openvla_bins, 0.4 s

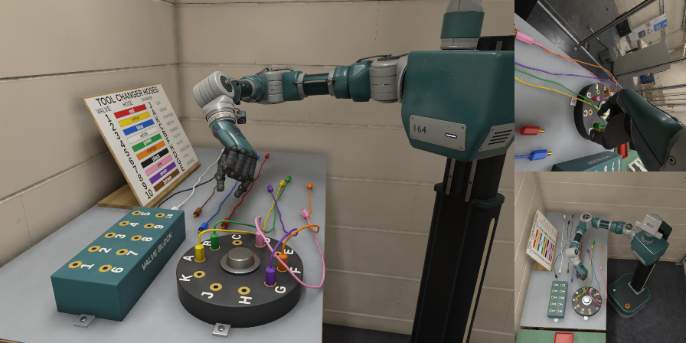R -58 35 756, -28 96 -2, 82 23 -53, 17, tips 15 24 125, 16 70 125, 7 43 74, -9 40 66, -21 39 59. Base. Camera 404, 1 -95 -32

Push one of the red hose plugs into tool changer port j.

122 131 167 90 84 139 45 128 128 128 128 128 128 128 128 128 128 128 128 128 128 128 128 128 128
